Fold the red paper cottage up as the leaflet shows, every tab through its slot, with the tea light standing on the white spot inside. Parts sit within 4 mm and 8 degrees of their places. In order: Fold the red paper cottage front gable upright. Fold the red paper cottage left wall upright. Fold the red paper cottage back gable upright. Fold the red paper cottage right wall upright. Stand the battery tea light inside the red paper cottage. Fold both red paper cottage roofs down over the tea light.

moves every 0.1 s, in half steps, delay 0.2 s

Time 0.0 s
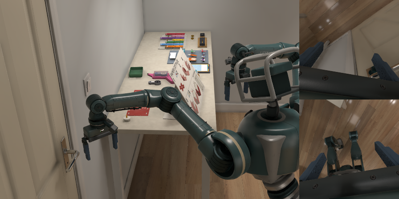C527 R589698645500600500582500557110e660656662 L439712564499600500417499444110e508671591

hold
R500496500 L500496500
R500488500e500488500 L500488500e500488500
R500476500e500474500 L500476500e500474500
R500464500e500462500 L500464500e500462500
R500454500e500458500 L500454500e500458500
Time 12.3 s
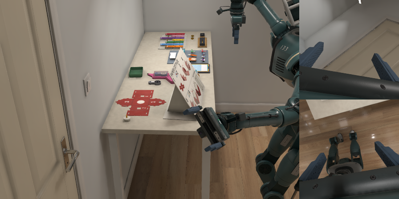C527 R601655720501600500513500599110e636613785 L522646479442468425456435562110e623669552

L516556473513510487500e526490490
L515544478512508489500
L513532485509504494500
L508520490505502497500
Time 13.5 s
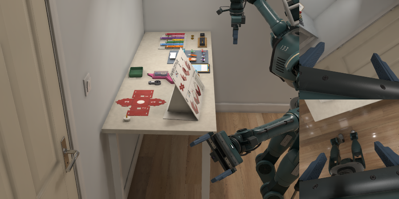C527 R599656719500600500528500596099e636612783 L523661476426487434456434562097e630667549

R465514484499596504460e503472470 L416510611496538483460
R465516482499602504460e500472465 L416512621494540483460
R464516480497604505460e499472461 L422512628494542483460
R465514482497602505460e500470459 L433510630492542483460
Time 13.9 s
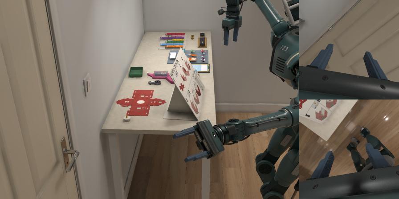C527 R592659716498600501581501558063e636606777 L506662498411495455466441574061e626665550

R465514484497602505460e499470453 L442510633490542484460
R463514482499604504460e490482457 L448512640490544484460
R465516482499602504464e482490461 L456510640488544484466e478484511
R465516482497602505500e477496464 L463510643486546485500
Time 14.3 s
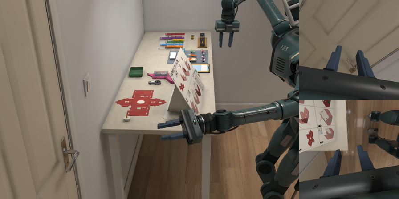C527 R585662712496600502599504488027e635601768 L494664526401504484484449585025e621660552

R465516482497604505500e477496462 L474512646484546485500
R465516484499604504500e478496458 L484508648485546487500
R467516483501604504500e473502457 L493506650483548490500
R469514481502602501500e470504454 L501508648481550490500
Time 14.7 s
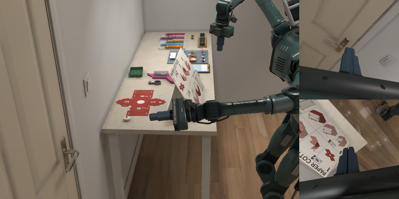C527 R578665708496600505565506424000e630600760 L488666556402514516509460591000e617658555

R467516481502602500500e467512457 L511510646481550490500
R467516481502604500500e467512457 L523510647479552491500
R469516483502604500500e464520463 L535512646478554493500e479502515
R469514481502604500500e462526472 L547514643478556493500
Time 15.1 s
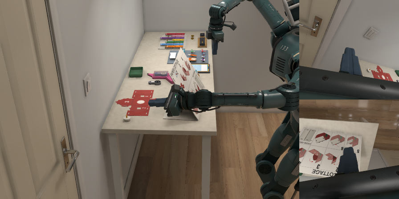C527 R571669704502600509496509400000e623602751 L490668587415525546539471587000e612656558

R468516479502604500500e465528474 L558520636476556494500
R468516479502602500500e467528475 L567518632474558494500
R468516479500602500500e467532481 L581522622474562494500
R468516479500602500500e469532481 L593524613474564494500
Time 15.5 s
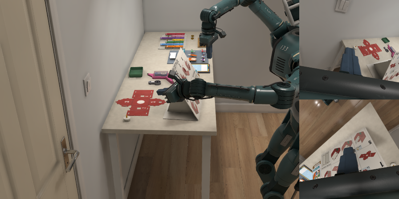C527 R564672700509599507430512429000e616608744 L501672616441539570570482569000e608656561

R469516481502596500500e471532484 L597526594474562494500
R473514482502588500500 L595530576474558494500
R480510486500566500500e485518489 L574534552481544496500
R486506491500544500500e487516497 L549536533487530497500
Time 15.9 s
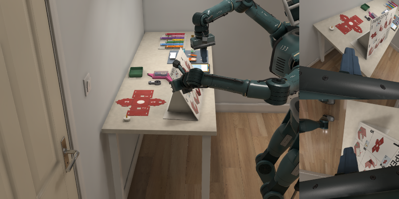C527 R558675696513599501401513490000e610614741 L521677636477555580593489535000e604654565

R493504496500524500500e490512502 L525526517
L508510506
R500500500 L502502500500500500500
hold
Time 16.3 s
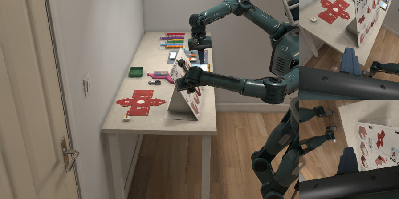C527 R556676694514599498402514512000e608616740 L528682641488560579597489523000e603654566

hold
B503498500
B508493500
L498500500 B515487500
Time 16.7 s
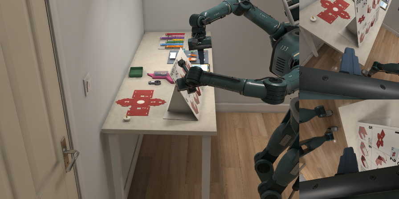C527 R556676694513599499402514511000e608616741 L528682641488560579597490523000e602654566

B520482500
B526477500
B531473500
B535469500
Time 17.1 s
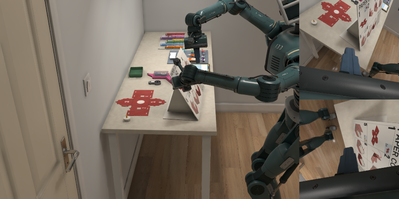C527 R549676702513599499402513511000e601616748 L521682649488560579597490523000e596654574

B538466500
B541464500
B542463500
B543462500
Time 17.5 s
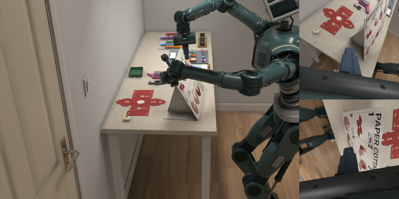C527 R535676718513599499402514511000e588616764 L507682665488560579597490523000e582654590

B543462500
B542463500
B540464500
B538466500
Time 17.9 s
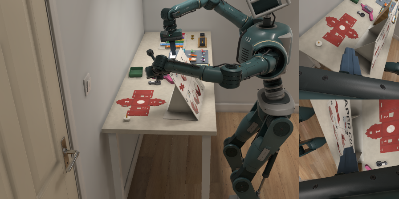C527 R520676736514599498402514511000e572616782 L491682683488560579597490523000e566654608

B535470500
B531474500
B526477500
B520482500
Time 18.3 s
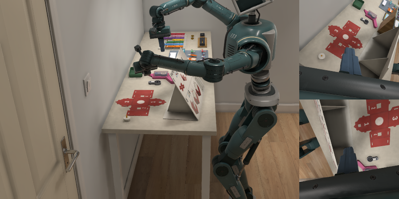C527 R506676751514599498402514511000e559616797 L478682698488560579597490523000e553654622

B514487500
B509492500
hold
hold
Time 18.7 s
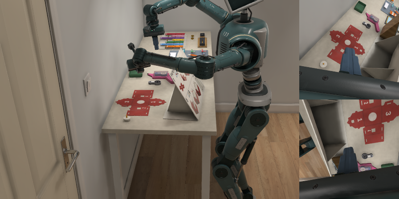C527 R501676758514599498402514511000e553616804 L472682705488560579597490523000e547654629

hold
hold
hold
R503524497500500498500 L496522519
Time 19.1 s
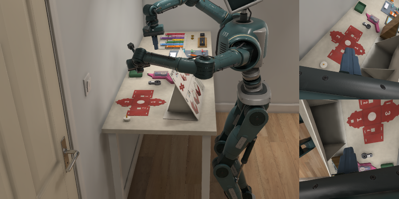C527 R501676758514599499402514511000e553616804 L472682704488560579597490523000e547654629

R509550494499500496500 L495544538
R513576493501500494500 L493566555
R517590492498500492500 L489578566
R519598487498500492500 L490584570
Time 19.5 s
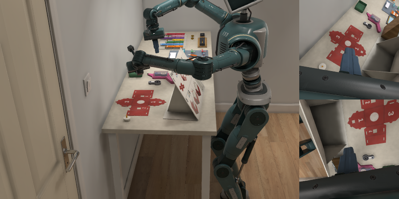C527 R502685757516599498402516511000e551619805 L471690711488560579597490523000e544657632

R518598488498500492500 L491584572
R518598488500500492500 L491584572500500498500e464530548
R520596489500500492500 L490584570e465532552
R522594489498500492500 L490584570500502500500e468536555
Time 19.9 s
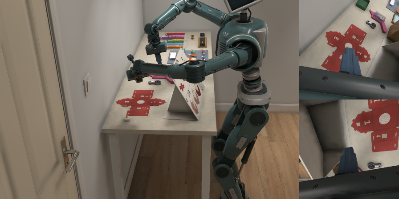C527 R506705754522598498403522511000e546627804 L469708726489561579597489522000e537664641

R522588489499500494500 L490582570
R524584488499500494500 L491582572
R524580490501500494500 L490582570
R524578490499500494500e485550497 L490580568
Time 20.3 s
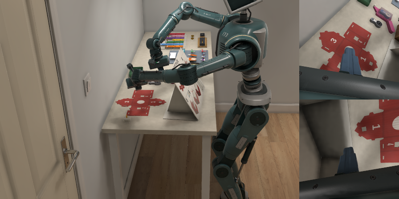C527 R511724752527596497404527511000e542637803 L467725741490561579597489521000e531673653

R524576490499500494500e484560500 L491578564
R519562493499500494500e489548498 L492562551
R513544493 L494542536498500499500
R507522496 L498520517
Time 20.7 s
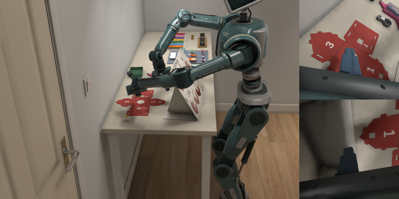C527 R516739750532595496406532511000e539648802 L465741754490561579597489521000e528683668

L499506506500500500500
hold
L500500498
R500504500 L500504498
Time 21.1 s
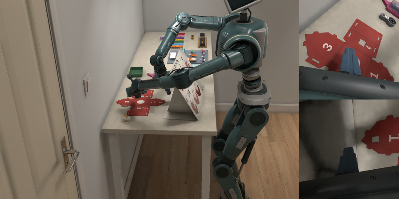C527 R517742750532595496406532511000e539650801 L465743757490561579597488521000e528684671

R498524500 L499518496
R496546501e496540499 L499536494
R496558501e494558501 L499544494
R496558501 L499540494
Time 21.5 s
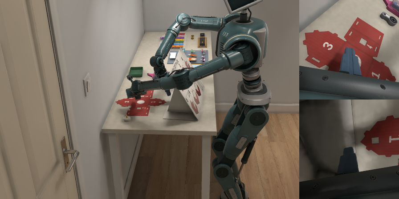C527 R516747750532595496406532511000e538654801 L465747756490561579597488521000e528687673

R498544500500502500500 L500530498
R498524500 L500522498
R494512501 L500512500
R492510502
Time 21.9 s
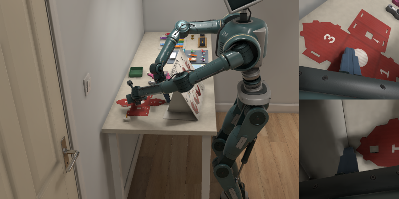C527 R515754750532595496406532512000e538661800 L465753756490561579597488521000e529691676

R490508502
R490504502
R488502503
R488498503
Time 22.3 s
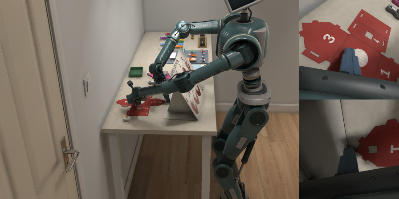C527 R515755750533594496406533512000e538662800 L465753756490560579597489521000e530691676

R490490500501500504500
R488480501502500508500
R486470501501500514500
R484464504503500520500
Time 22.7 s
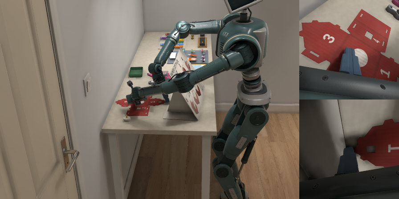C527 R513753750531595496406531512000e538660800 L465753756490560579597489521000e530691676

R481458505502500526500
R476456504503500530500
R472454503503500528500
R468456504503500522500
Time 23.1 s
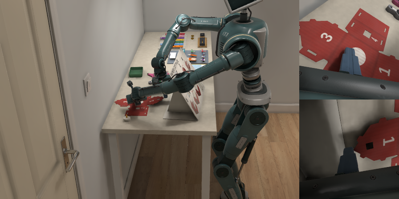C527 R510745751514599498402514512000e539649802 L465753756490560579597489521000e530691676

R464458505503500512500
R460462506501500506500
R460468506
R462472505
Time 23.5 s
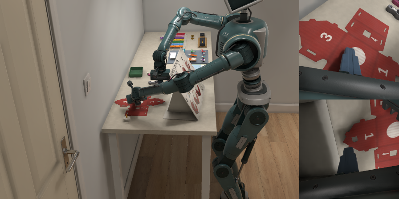C527 R503737751503600500401503512000e540642802 L465753756490560579597489521000e530691676

R482474502
R504476499
R510484498
R504494499
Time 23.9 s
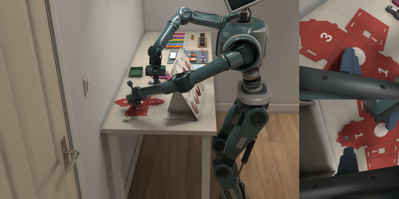C527 R499731752503600500401503512000e541641802 L465753756490560579597489521000e530691676

hold
hold
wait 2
R526512496500500490500 L500502498
R551524492498500482500 L500496498
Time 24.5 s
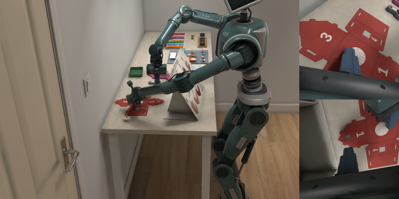C527 R500730752503600500401503512000e541640802 L465753756490560579597489521000e530691676

R564542491497500478500 L495494497498494500500
R558554492497500480500 L489492498500488500500
R540566494499500486500 L489498498500488500500
R520572497 L491504498500492500500
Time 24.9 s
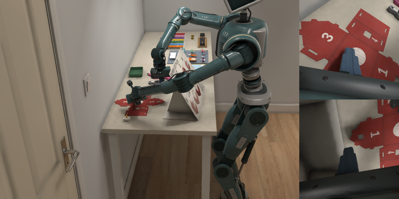C527 R511738750516599498402516512000e540644803 L464753755487561578596489525000e529690674

R506570501 L495508497500496500500
R502564500 L498510499
R500544500 L500510500
R498528500 L502512500
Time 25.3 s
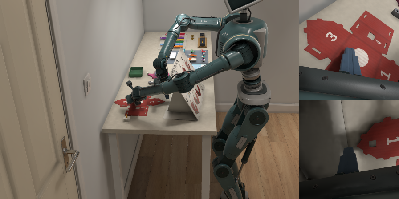C527 R514752750519598498403519512000e538654801 L462753755484561578595489529000e530691674

R492512502
R490504500 L502512500498500499500
R488502501
R490500500
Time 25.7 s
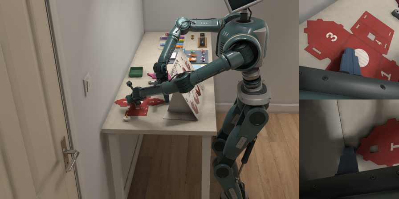C527 R513755750519598498403519512000e538657800 L462754755483560578595489529000e530691675

R492498502
R492494500
R490486500501500504500
R488480501499500506500
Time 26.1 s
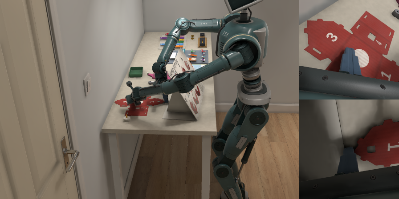C527 R512755750519598498403519512000e538657800 L462754755483560578595489529000e530691675

R486474501501500512500
R482468502502500518500
R480464503503500522500
R474462504501500522500
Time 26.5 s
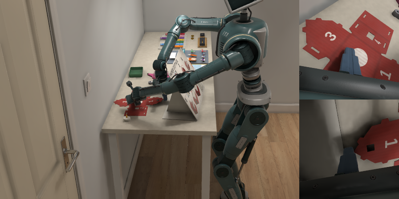C527 R510750750512599499401512512000e539651801 L462754755483560578595489529000e530691675

R468458504502500516500
R464458505502500508500
R462460505501500504500
R458464506
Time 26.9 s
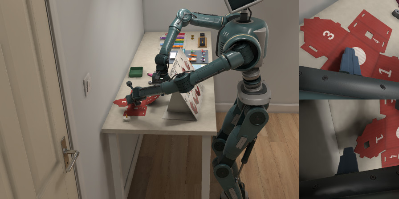C527 R505742751501600500401501512000e540643801 L462754755483560578595489529000e530691675

R456470506
R458474506
R482470502
R502464500
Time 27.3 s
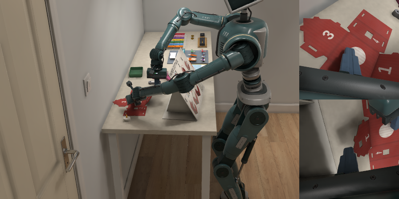C527 R497735752500600500401500512000e540643801 L462754755483560578595489529000e530691675

R508474498
hold
hold
hold
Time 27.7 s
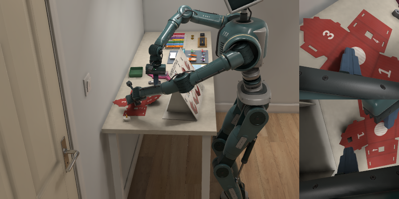C527 R498730752500600500401500512000e541640802 L462754755483560578595489529000e530691675

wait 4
R512526499500500500525
R524552496
R532566494
R528564495
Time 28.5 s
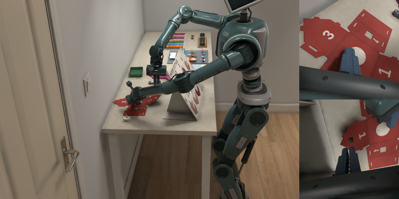C527 R500735752500600500401500512013e541641801 L462754755483560578595489529000e530691675

R510554500
R490534502
R476502504
R470476503
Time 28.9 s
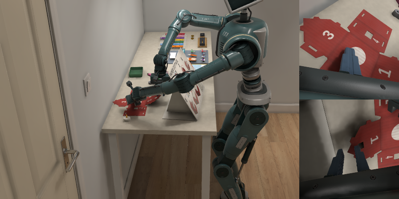C527 R503746751500600500401500512025e539647800 L462754755483560578595489529000e530691675

R462460503
R452456505
R444458507
R444464507
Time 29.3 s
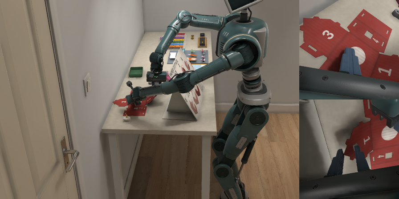C527 R496739752500600500401500512025e539646800 L462754755483560578595489529000e530691675

R448474506e497526495
R456484505
R464498505
R474508502
